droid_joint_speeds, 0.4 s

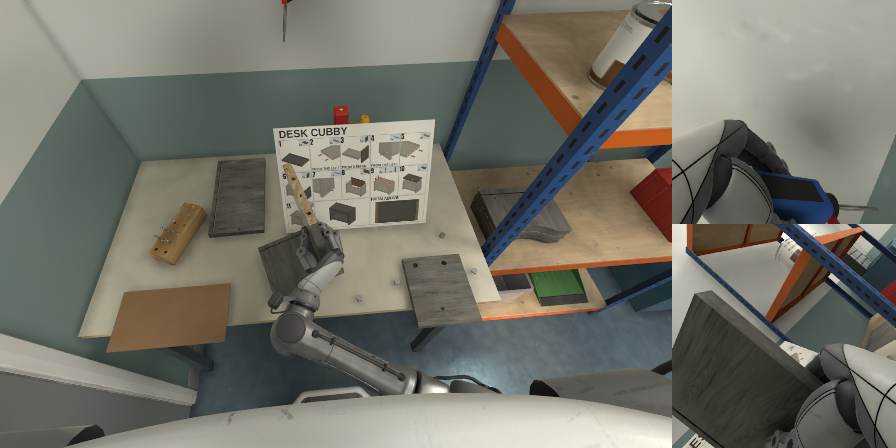R joints 4 3 -59 100 90 84 -16, 514 11 995, 97 22 0, 22 -96 16, 11, tips 16 33 134, 25 61 135, 7 60 135, -11 60 132. L joints 116 22 -96 52 -115 76 -145, 811 15 1395, 27 60 -75, -96 21 -18, 35, tips 14 -24 133, 23 -75 136, 6 -75 136, -12 -72 131. Torso joints 899. Base. Head -5 56. Camera 129 -6 1585, 55 -5 -83, -9 -100 0

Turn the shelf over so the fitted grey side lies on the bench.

[0.00, -0.04, 0.01, -0.07, 0.05, -0.01, 0.09, 0.99, 0.000, 0.000, 0.000, -0.001, 0.002, 0.003, 0.000, 0.000, 0.000, 0.000, 0.000, 0.000, 0.00, 0.00, 0.00, 0.00, 0.00, 0.00, 0.00, 0.81, 0.000, 0.000, 0.000, 0.000, 0.000, 0.000, 0.000, 0.000, 0.000, 0.000, 0.000, 0.000, 0.000, 0.000, 0.000, 0.000, 0.00, 0.00]
